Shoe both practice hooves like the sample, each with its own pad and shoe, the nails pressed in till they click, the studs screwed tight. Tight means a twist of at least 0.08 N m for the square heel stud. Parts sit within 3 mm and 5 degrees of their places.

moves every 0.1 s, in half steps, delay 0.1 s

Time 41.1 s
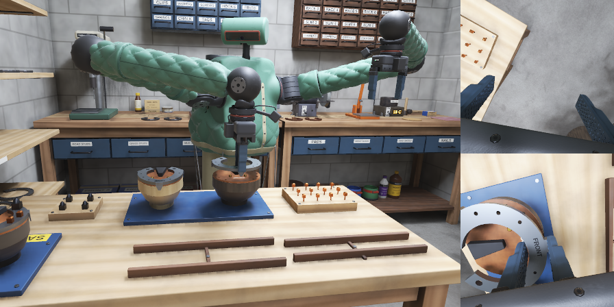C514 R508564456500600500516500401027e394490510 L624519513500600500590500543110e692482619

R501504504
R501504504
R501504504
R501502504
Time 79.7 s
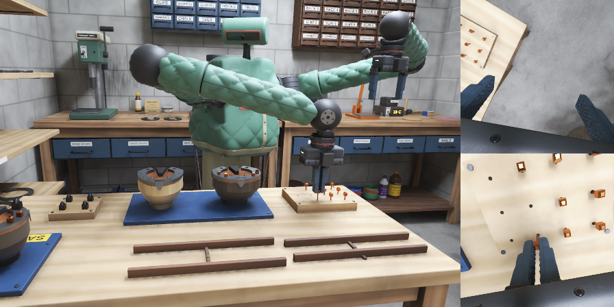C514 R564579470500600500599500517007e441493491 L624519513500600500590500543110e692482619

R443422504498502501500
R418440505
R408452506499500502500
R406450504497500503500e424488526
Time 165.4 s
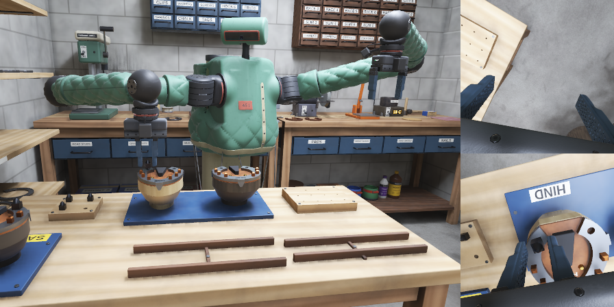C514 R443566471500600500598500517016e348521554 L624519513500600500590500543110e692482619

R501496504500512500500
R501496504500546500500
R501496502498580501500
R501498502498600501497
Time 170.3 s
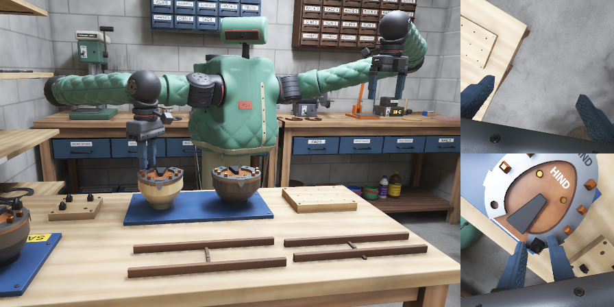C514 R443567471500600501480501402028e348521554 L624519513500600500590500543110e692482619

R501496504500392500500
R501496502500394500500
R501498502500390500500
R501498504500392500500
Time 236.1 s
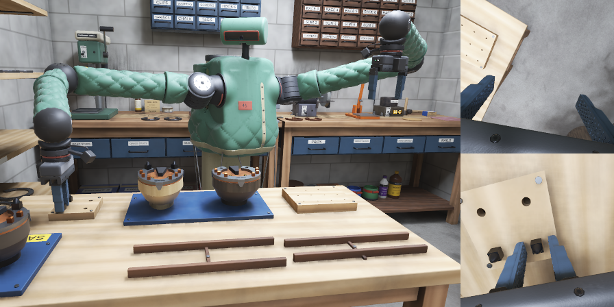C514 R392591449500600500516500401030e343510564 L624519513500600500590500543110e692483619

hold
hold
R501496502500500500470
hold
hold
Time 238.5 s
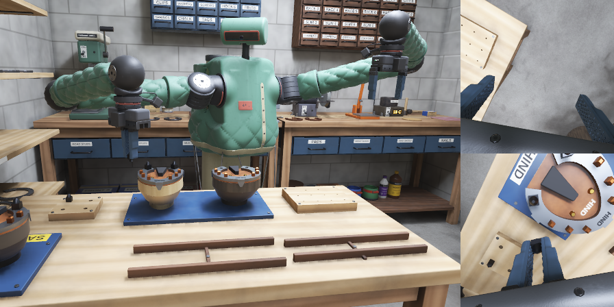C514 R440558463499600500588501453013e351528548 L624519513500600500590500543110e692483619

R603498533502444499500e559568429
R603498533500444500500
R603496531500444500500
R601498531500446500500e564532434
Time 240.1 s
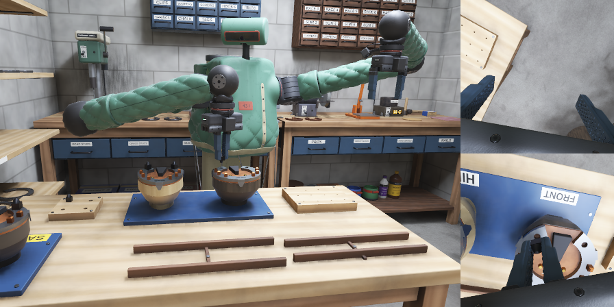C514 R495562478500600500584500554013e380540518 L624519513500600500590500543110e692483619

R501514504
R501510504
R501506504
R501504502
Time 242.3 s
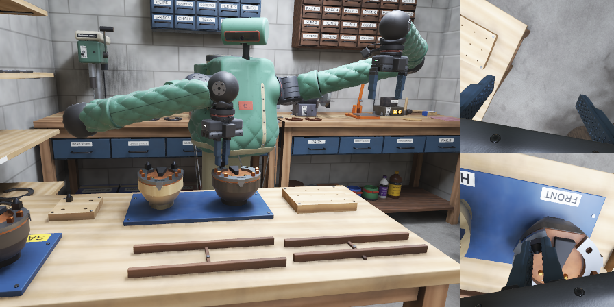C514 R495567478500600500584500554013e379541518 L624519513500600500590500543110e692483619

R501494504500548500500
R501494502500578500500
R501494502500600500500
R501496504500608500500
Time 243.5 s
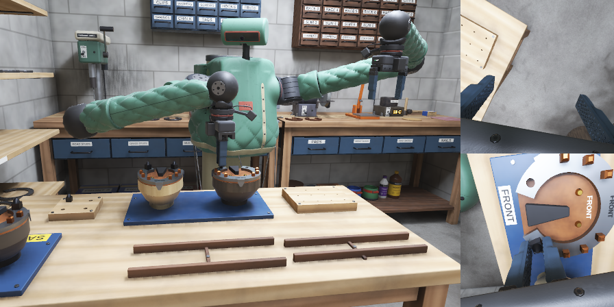C514 R495566478500600500507500400016e379542519 L624519513500600500590500543110e692483619

R501498504500610500500
R501498504501610502500
R501496504501612502500
R503496503500612500500
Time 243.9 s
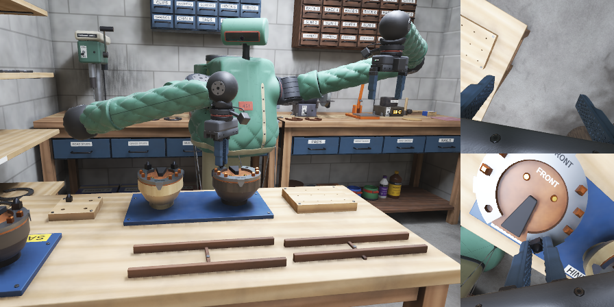C514 R495566479500600500432500427016e380543518 L624519513500600500590500543110e692483619

R503496503498612501500e509502493
R501496502500610500500
R501496502500612500500
R501498502500612500500
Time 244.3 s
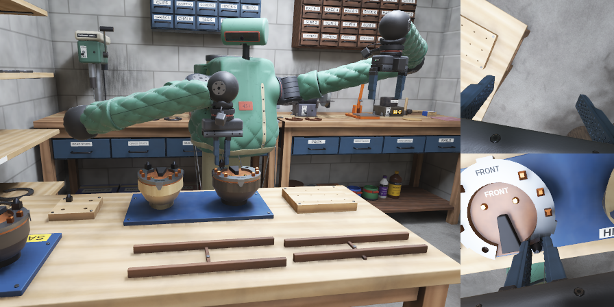C514 R495566479500600500400500501016e380543519 L624519513500600500590500543110e692483619

R502498501500612500500
R502498501500604500500
R501496502500588500500
R501496502500564500500
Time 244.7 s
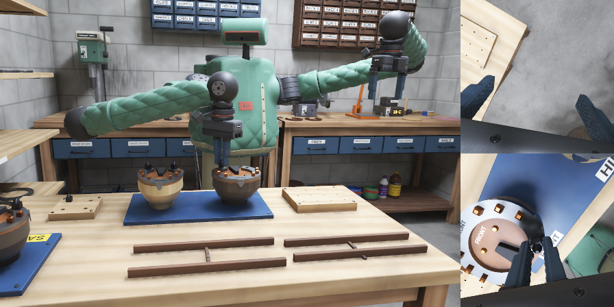C514 R495566478500600500430500572016e380544518 L624519513500600500590500543110e692483619

R501498502501532502500
hold
hold
R501496502498500499512
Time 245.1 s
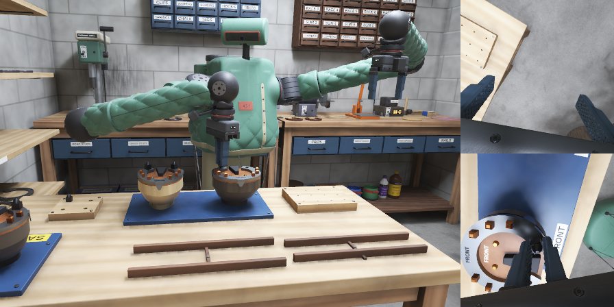C514 R495566478500600501447499585016e380544518 L624519513500600500590500543110e692483619

hold
R501496504500500500500
hold
R502496501500496500500
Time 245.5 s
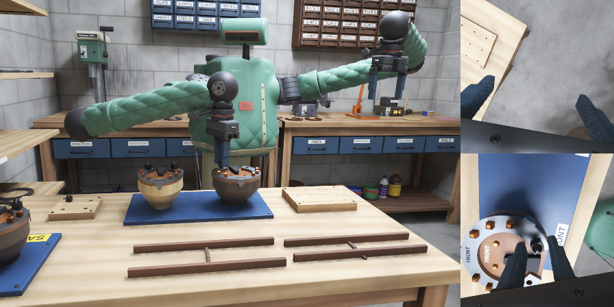C514 R495566478500600500447500585028e380544518 L624519513500600500590500543110e692483619

R501496502500470500500
R501498504498436501500e503500497
R501498504498410499500
R501496502500396500500
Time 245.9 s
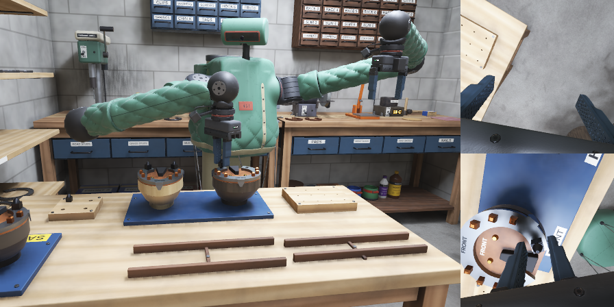C514 R495567478500600499423500564028e380543519 L624519513500600500590500543110e692482619

R501496502500390500500
R501496502500390500500
R501498504500394500500
R501496504500392500500
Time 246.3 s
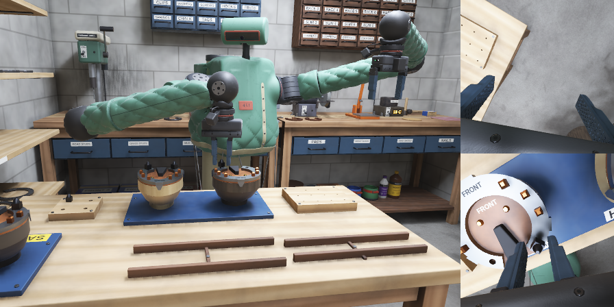C514 R495566478500600500401500488028e380544519 L624519513500600500590500543110e692482619

R501496502500392500500e505500494
R501496502500392500500
R501496502500392500500
R501496504499394498500
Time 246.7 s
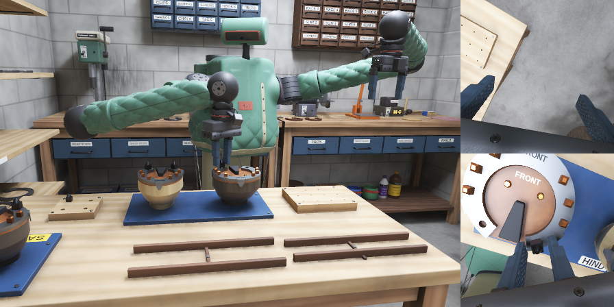C514 R495567478500600501441501420028e380543518 L624519513500600500590500543110e692482619

R501496504499392498500
R501496502500392500500
R501496502500390500500
R501496502500394500500e505500494
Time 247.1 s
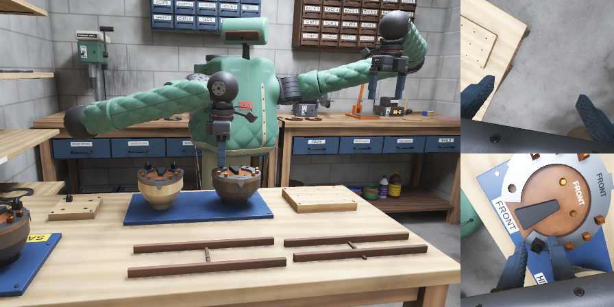C514 R495566478500600501518501402028e380543518 L624519513500600500590500543110e692482619

R501496502500392500500
R501496502500390500500
R501498504500390500500
R499498504500390500500
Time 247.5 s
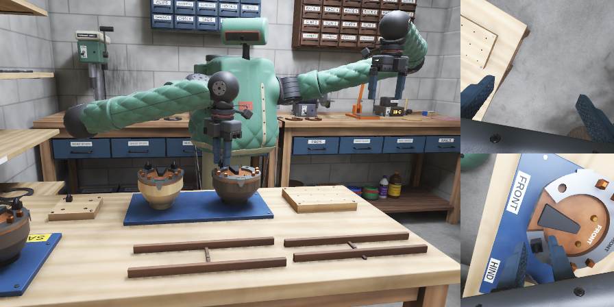C514 R495566478499600501584501445028e380542518 L624519513500600500590500543110e692483619

R501496502500392500500
R501496502500394500500e507498494
R501496502500406500500
R501496502500426500500
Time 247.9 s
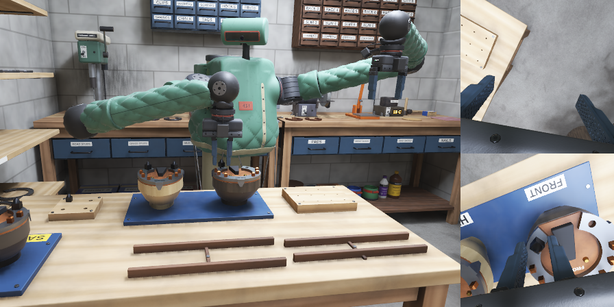C514 R495567478499600500598501522028e379541518 L624519513500600500590500543110e692483619

R501496504500448500500
R501496504500470500488
R501496502500486500500
hold
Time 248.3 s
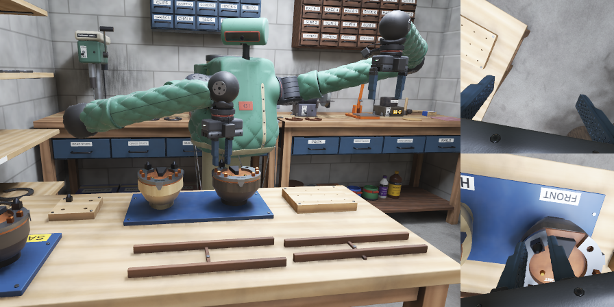C514 R495566478499600500585501553028e379541518 L624519513500600500590500543110e692483619

hold
R501496504498504501500
R501498504498530501500
R501498502500566500500
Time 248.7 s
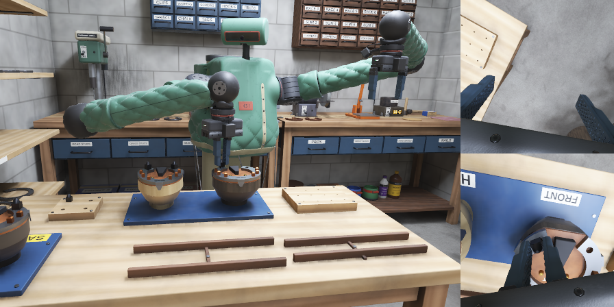C514 R495566478499600500586501550016e379541518 L624519513500600500590500543110e692483619

R501496502500590500500
R501496502500606500500
R501496502500608500497
R501496504500612500508e505504496
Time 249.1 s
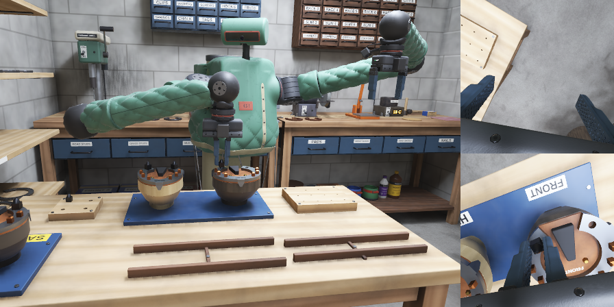C514 R495566478499600501599501484017e380542518 L624519513500600500590500543110e692483619

R501498504498608501490
R501498504498612501500
R501496504500612500500
R501496502500610500500
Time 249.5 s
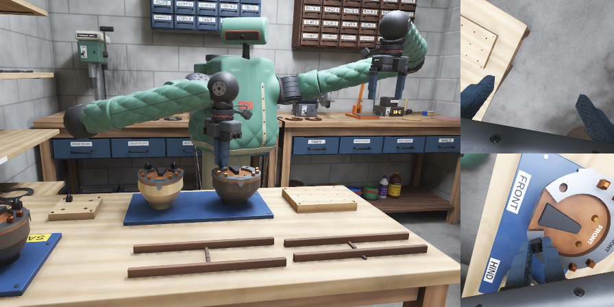C514 R495567478500600500555501416013e380542518 L624519513500600500590500543110e692482619

R501496502500610500503
R502496501500610500500e507502494
R502496501500610500500
R501496502500612500500
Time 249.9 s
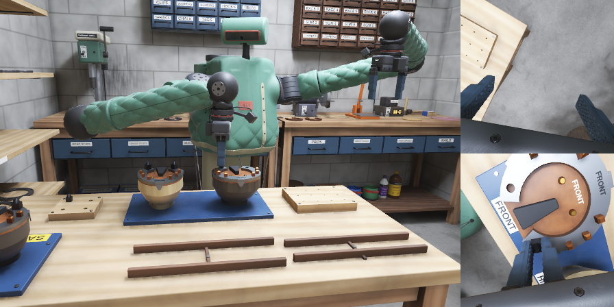C514 R495567478500600501476501403016e379542518 L624519513500600500590500543110e692483619

R501498504500610500500
R501498502498610501500
R501496502498612501497
R501496502500610500500
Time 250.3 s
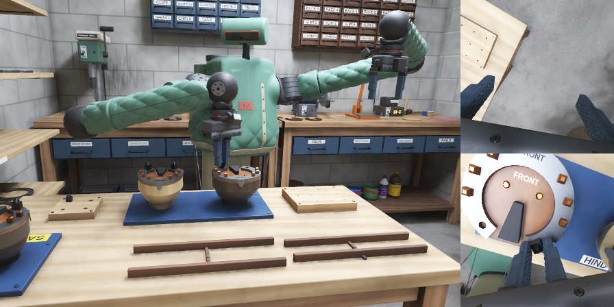C514 R495567478501600500412501452016e379543519 L624519513500600500590500543110e692483619

R501496502500608500500
R501498504500608500500e510502493
R501498504500612500500
R501496502500610500500
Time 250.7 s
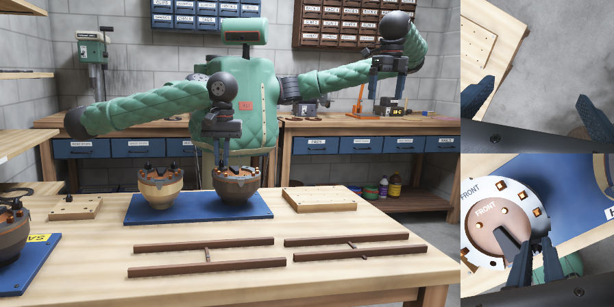C514 R495567478501600500405501532014e379543519 L624519513500600500590500543110e692483619

R501496502500594500500
R501496502500576500503
R501496504500548500500
hold
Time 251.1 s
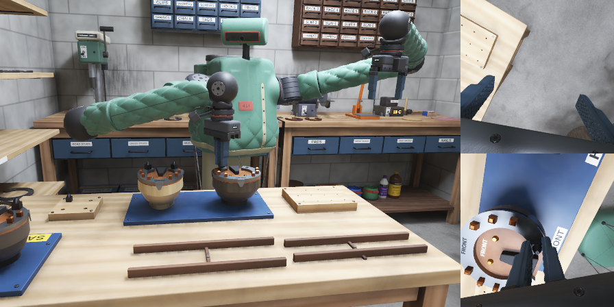C514 R495567478501600499444501583014e379544519 L624519513500600500590500543110e692483619

hold
R501498502
hold
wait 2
R501496504500500500511
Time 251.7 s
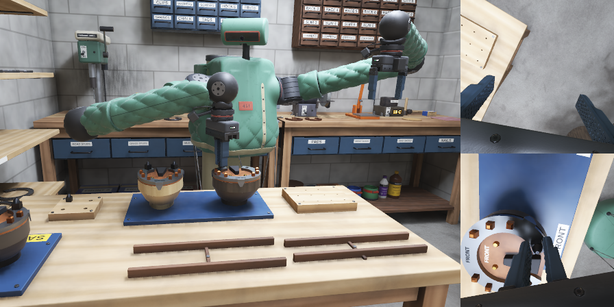C514 R495567478501600499446501584017e380544519 L624519513500600500590500543110e692483619

hold
hold
R501496502
R501496502500486500500
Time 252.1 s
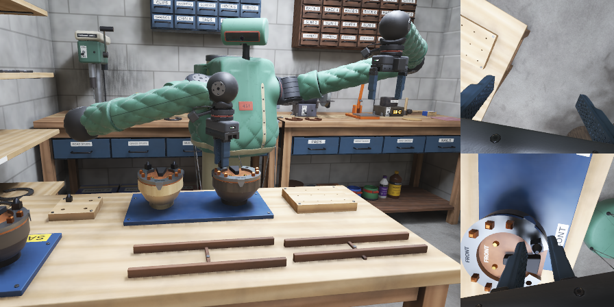C514 R495567478501600499447501584028e380544519 L624519513500600500590500543110e692483619

R501496502501452502500
R501496502501422502500
R501498504500404500500
R501498504500396500500e507498494
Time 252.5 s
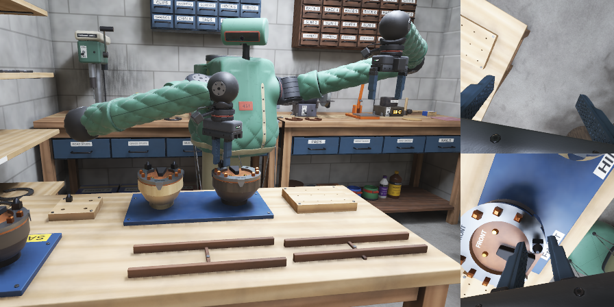C514 R495567478500600500412500548028e380544518 L624519513500600500590500543110e692483619

R501496502500392500500
R501494502500390500500
R501496504500390500500
R501496504499390498500
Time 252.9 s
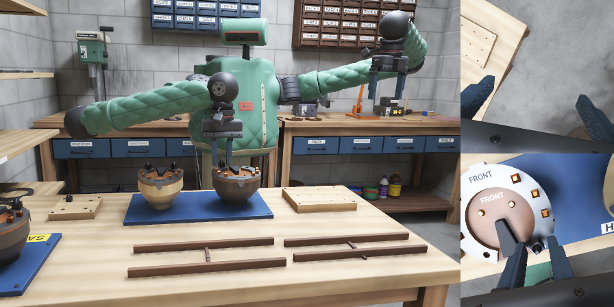C514 R495567478500600500405500469028e380543518 L624519513500600500590500543110e692483619

R501496502499390498500
R501496502498392501500
R501496502498394501500e509496493
R501496504500390500500
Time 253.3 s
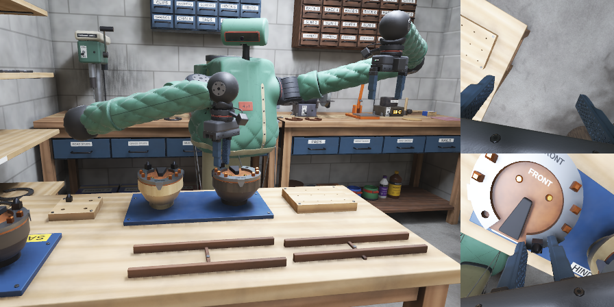C514 R495567478500600500458500409028e379543518 L624519513500600500590500543110e692483619

R501496504500390500500
R501498502500392500500
R501498502500394500500
R501498502500392500500
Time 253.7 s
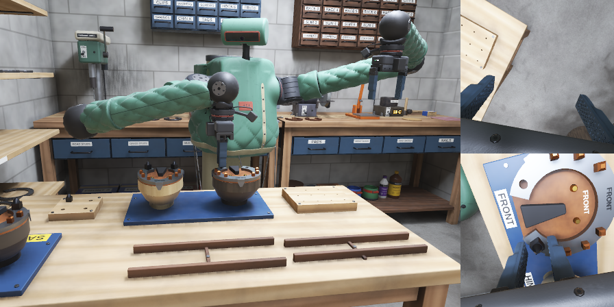C514 R495567478500600500537500407028e379542518 L624519513500600500590500543110e692483619

R501496502500392500500
R501496504500390500500
R501496504500392500500
R501496502500394500500e509496493
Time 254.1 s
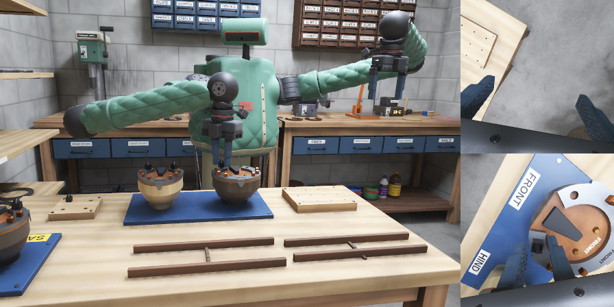C514 R495567478500600500593500463028e379542518 L624519513500600500590500543110e692483619

R501496502500392500500
R501496502500398500500
R501498504500414500500
R501496504500436500500
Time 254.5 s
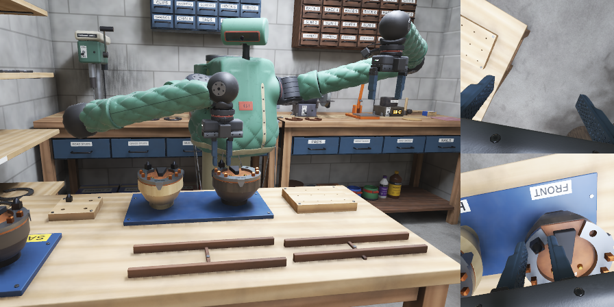C514 R495567478500600500593500536028e379541519 L624519513500600500590500543110e692483619

R501496502500462500500
R501496502500480500488
hold
hold
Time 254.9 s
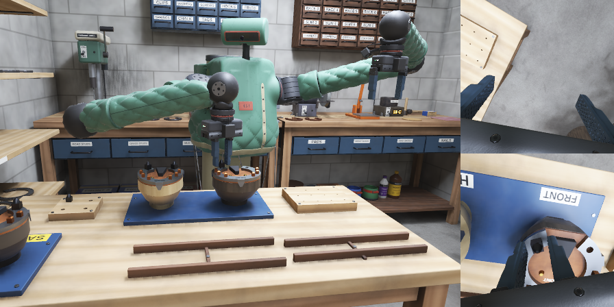C514 R495567478500600500585500553025e379541518 L624519513500600500590500543110e692483619

hold
R501496502500514500500
R501496502500548500500
R501496504500578500500
